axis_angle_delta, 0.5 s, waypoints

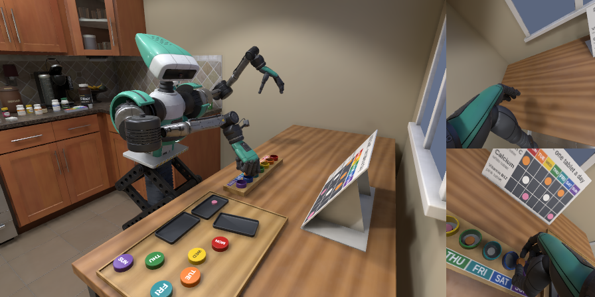R 493 -98 51, -12 3 -99, 97 -22 -13, 6, tips 18 31 106, 18 61 108, 6 43 69, -10 41 62, -22 40 56. L 430 421 309, 1 0 -100, -91 -42 -1, 96, tips 15 12 123, 21 -106 124, 4 -106 125, -13 -107 122, -28 -104 102. Base. Camera 776 -893 464, -41 85 -34, 90 43 0

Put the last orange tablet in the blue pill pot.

right position: 0.3 1.4 -1.2; rotation: -0.41 0.47 0.78 0.1; gripper: 0.5; thumb: 0.0 0.0 -0.1; middle: 0.0 0.0 0.1; ring: 0.0 0.0 0.0; little: 0.0 -0.1 0.0
left position: 0.0 0.0 0.0
base: 0.0 0.0 0.0
